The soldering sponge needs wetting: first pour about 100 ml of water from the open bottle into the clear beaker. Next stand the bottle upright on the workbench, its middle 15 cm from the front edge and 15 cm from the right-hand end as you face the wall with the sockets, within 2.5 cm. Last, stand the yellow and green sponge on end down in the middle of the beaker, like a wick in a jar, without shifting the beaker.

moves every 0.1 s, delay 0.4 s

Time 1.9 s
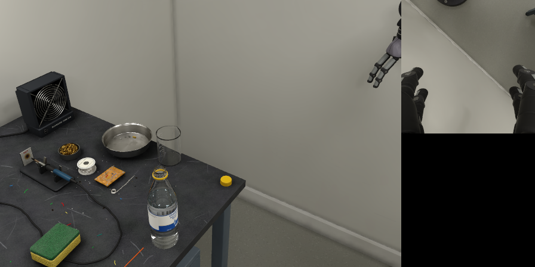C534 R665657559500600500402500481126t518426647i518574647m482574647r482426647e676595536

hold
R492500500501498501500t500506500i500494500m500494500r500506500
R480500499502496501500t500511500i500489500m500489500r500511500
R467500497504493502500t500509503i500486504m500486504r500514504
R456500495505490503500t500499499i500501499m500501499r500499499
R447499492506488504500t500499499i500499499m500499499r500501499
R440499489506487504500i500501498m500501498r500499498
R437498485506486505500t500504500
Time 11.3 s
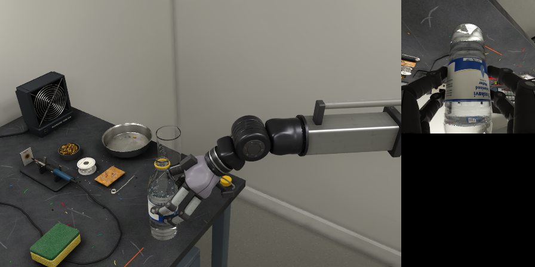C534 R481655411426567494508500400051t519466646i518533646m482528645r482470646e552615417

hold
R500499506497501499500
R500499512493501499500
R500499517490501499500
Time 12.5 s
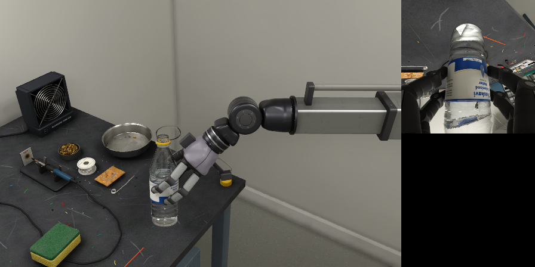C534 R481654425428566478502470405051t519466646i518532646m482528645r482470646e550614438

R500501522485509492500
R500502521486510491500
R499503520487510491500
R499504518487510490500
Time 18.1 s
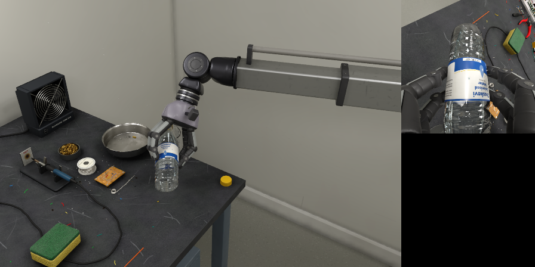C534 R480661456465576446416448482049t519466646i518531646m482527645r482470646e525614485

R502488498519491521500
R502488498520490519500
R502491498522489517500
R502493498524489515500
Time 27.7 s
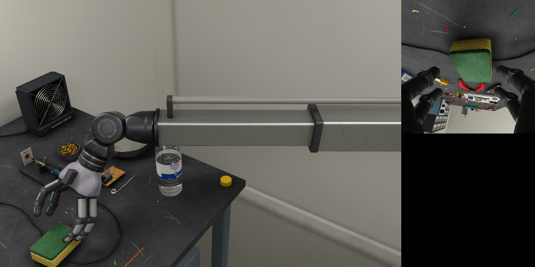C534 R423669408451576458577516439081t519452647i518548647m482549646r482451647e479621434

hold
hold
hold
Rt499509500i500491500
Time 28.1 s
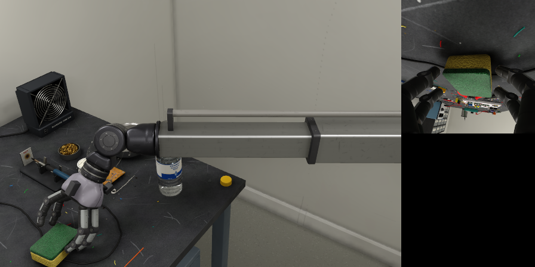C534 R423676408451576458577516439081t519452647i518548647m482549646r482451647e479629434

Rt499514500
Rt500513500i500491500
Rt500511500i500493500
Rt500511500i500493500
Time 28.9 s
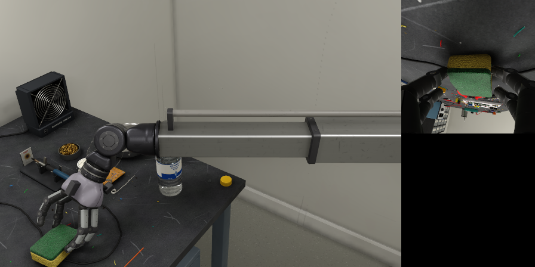C534 R423676408451576458577516439055t518468647i518539647m482549646r482451647e479629434

Ri500492500
hold
Ri500492499
Ri500492499
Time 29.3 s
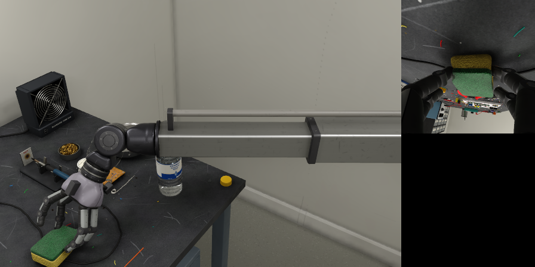C534 R423676408451576458577516439047t518474647i518537647m482549646r482451647e479629434

R500496500e500495499
R500488500e500488499
R500479500i500492499e501481500
R500473500e502477501
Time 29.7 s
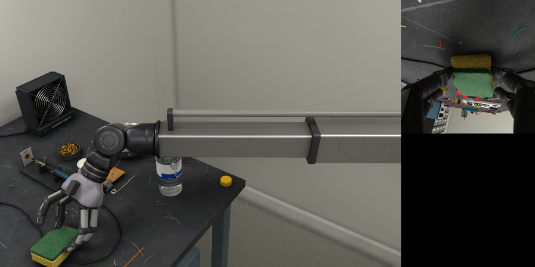C534 R423676408451576458577516439045t518474647i518536647m482549646r482451647e479629434

R500470500e503477502
R500471500e502477501
R500473500e501477501
R500473500e500477500
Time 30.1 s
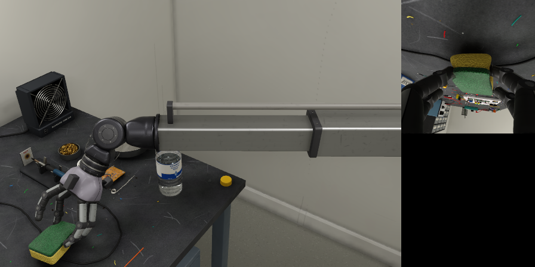C534 R423670408450576458577516439044t518474647i518535647m482549646r482451647e479625434

R500475500e500477499
R500480500e498478498
R499489500i500492499e498486498
hold
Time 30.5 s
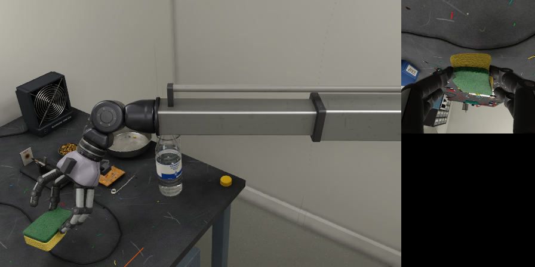C534 R423659408450575457577517439044t518474647i518535647m482549646r482451647e479615434

R500501500
hold
hold
hold
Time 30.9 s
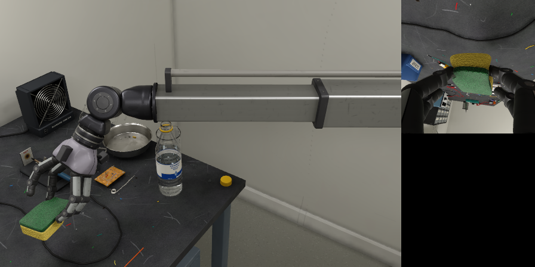C534 R423653408451576458577516439044t518474647i518534647m482549646r482451647e479606434

R501500506497506498500
R501499511494512496500i500492499
R502498517491518494500
R503497521488521493500
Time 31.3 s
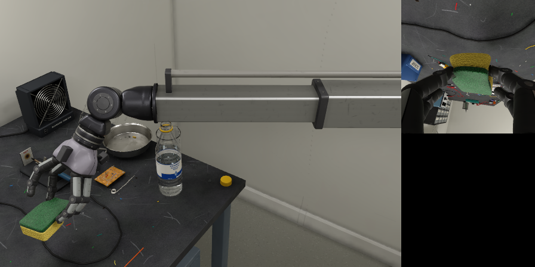C534 R423653408450576458577516439043t518474647i518534647m482549646r482451647e479606434

R505497526485526491500
R505496529483529490500
R506496529482529491500i500492499
R507497530482529491500
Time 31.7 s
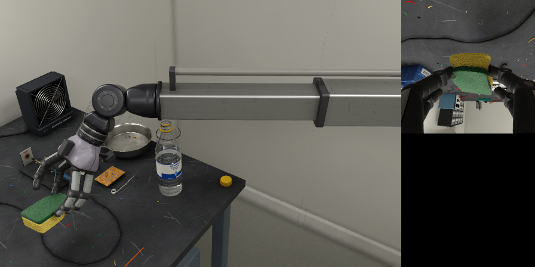C534 R424652413447575460565505424043t518474647i518533648m482549646r482451647e481606436

R508497531481530491500
R508496530481529492500
R510496529480529492500i500492499
R511496530479529492500
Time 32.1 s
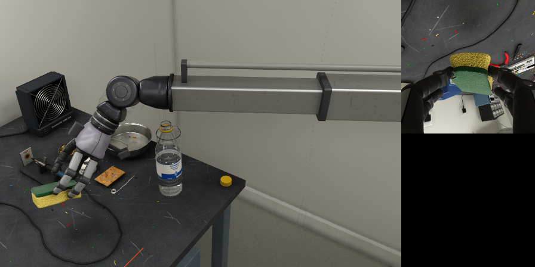C534 R426651425441573464528477407042t518474647i518532648m482549646r482451647e486606444

R512496531479529493500
R513496530479529493500
R514496529478528494500i500492499
R515496529477528495500
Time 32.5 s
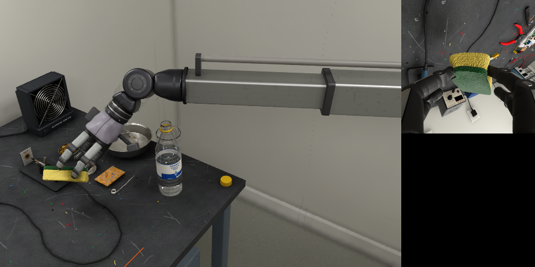C534 R431649440435570470480446418041t518474647i518532648m482549646r482451647e496606455

R516496527477528495500
R516496526477528495500i500492499
R518496526477528496500
R519496526477527496500i500492499
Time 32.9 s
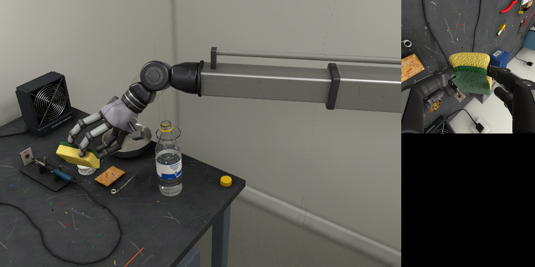C534 R436647452430567476447428454041t518474647i518531648m482549646r482451647e505606463

R520496523476526497500
R521496523475527497500i500492499
R523496522475526498500i500491499
R523495521475526499500
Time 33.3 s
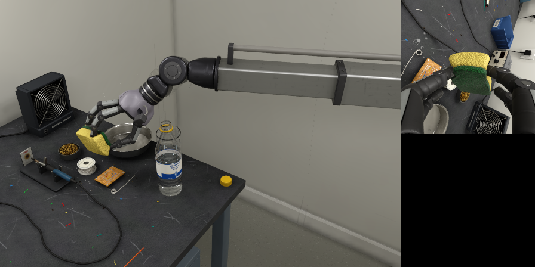C534 R443646462426565483435424498040t518474647i518531648m482549646r482451647e512606468

R524495519474526499500
R526495518474526499500
R527496517474525500500
R529496515473525501500
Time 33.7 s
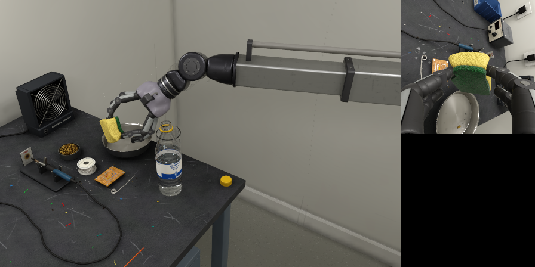C534 R452644472422562489441435548040t518474647i518530648m482549646r482451647e523606473

R529496512473524501500
R530495511473524501500
R529495510475522502500
R528496508476520502500
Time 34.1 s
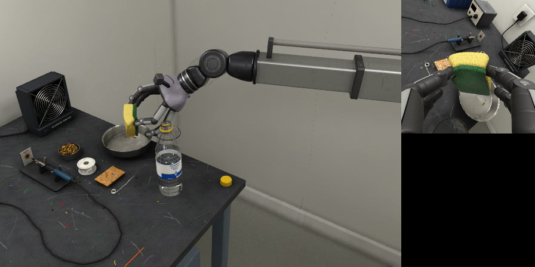C534 R463642479419558495467461586039t518474647i518530648m482549646r482451647e536606476

R524498505479517502500
R520498503483514502500
R515498501488510502500
R510499500492507501500
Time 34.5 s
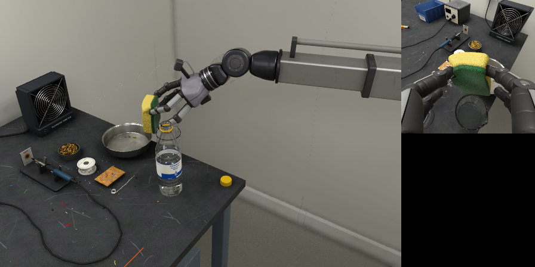C534 R477640484417555501502501600039t518474647i518530648m482549646r482451647e552606477

R504500500
R501500500499501500500
hold
hold
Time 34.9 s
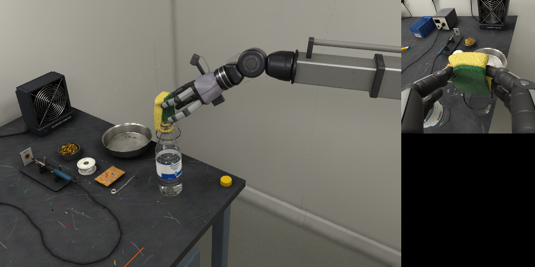C534 R483639485416554504517519597039t518474647i518530648m482549646r482451647e559606476

R500503501500500499500
R501506501500500497500
hold
hold
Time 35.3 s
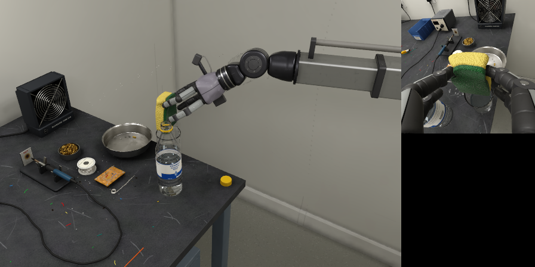C534 R484639485416554505519522596039t518474647i518530648m482549646r482451647e560606476

hold
R500501500
R500505500e501506501
R500513500e500513501
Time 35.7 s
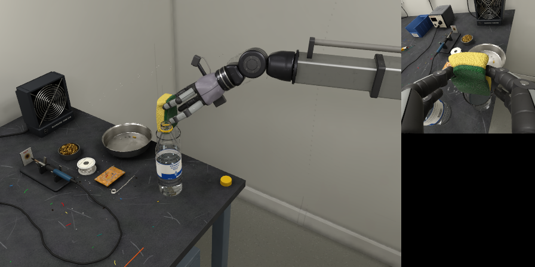C534 R484640485417556505520521596039t518474647i518530648m482549646r482451647e559606476

R500521500e499519501
R500527500e498523501
R500529500e497523501
R500528500e498523501
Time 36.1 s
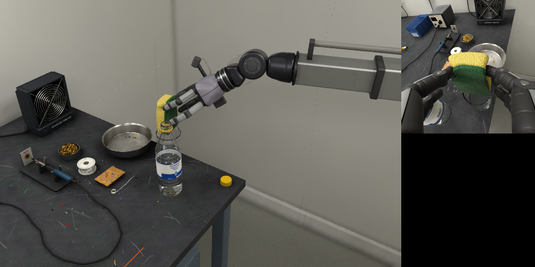C534 R484642485417556504519521596039t518474647i518530648m482549646r482451647e559607476

R499526500e499522501
R500521500e501523501
R500513500e502515501
hold
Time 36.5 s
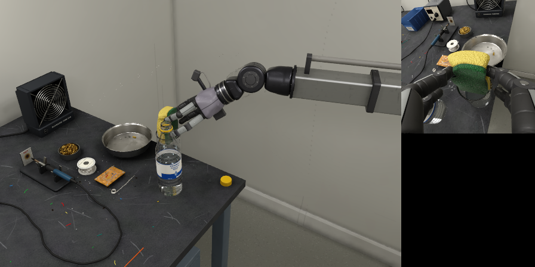C534 R485652485418557504520521596039t518474647i518529648m482549646r482451647e559616476

hold
hold
hold
Rt500499499i500500498
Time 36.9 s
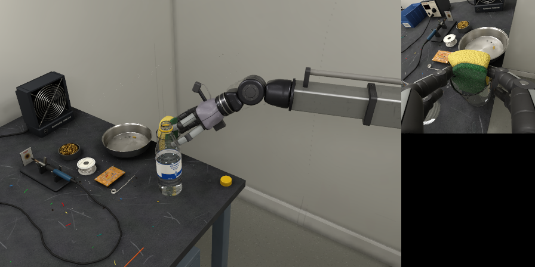C534 R485659485417556505519521596039t518474647i518529648m482549646r482451647e560625476

Rt500488500i500506499
Rt500488500i500506500
Rt500488500i500508500
Rt500491499i500507500
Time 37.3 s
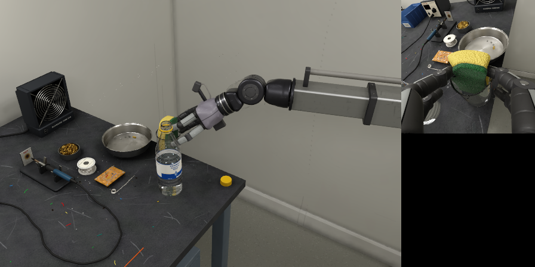C534 R485659485417556504519521596039t518474647i518529648m482549646r482451647e560625476

Ri500507499
Ri500507499
hold
hold
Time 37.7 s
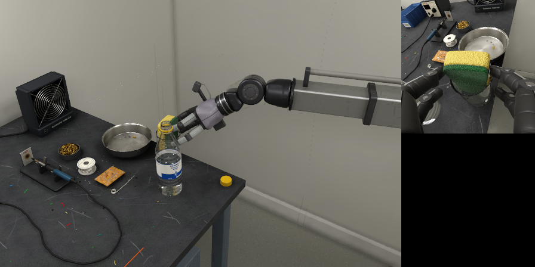C534 R485659485417556504519521596066t518457647i518539648m482549646r482451647e560625476

hold
R500497500
R500491500e500490501
R500482500e500483501
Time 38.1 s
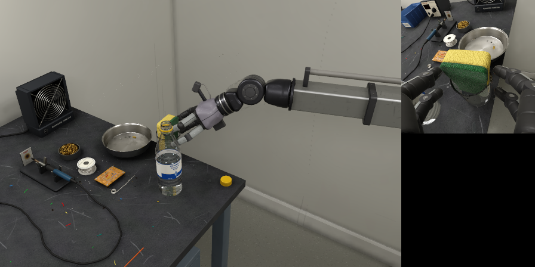C534 R485659485417556504519521596075t518454646i518545647m482549646r482451647e560625476

R500477500e500478501
R500475500e500476501
R500480500e500480501
R500489500e500488501
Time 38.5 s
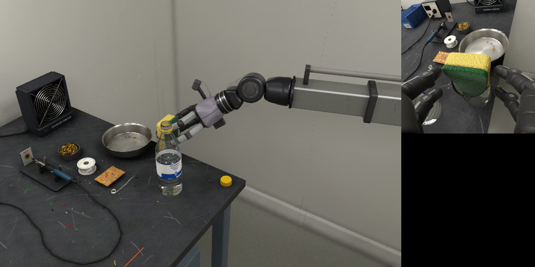C534 R484657485417556504519521596075t518454646i518546647m482549646r482451647e560623476

hold
hold
hold
hold
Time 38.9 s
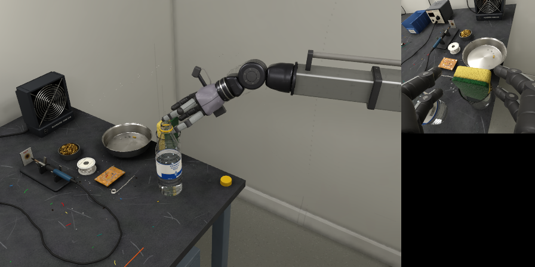C534 R485648485417556504519521596075t518454646i518546647m482549646r482451647e560614476

Rt500513500i500491500
Rt500511501i500493500
Rt500510501i500493501
Rt500509501i500494501
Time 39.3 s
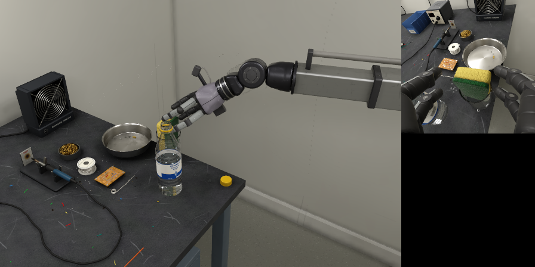C534 R485647485417556504519521596075t518454646i518546647m482549646r482451647e560613476

Rt500510500i500494501
Rt500511500i500493500
Rt500511499i500493500
Rt500509499i500493500
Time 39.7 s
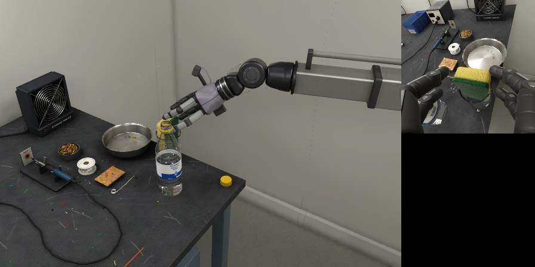C534 R485647485417556504519521596054t518468648i518538647m482549646r482451647e560613476

Ri500493500
Ri500493500
Ri500493499
Ri500493499
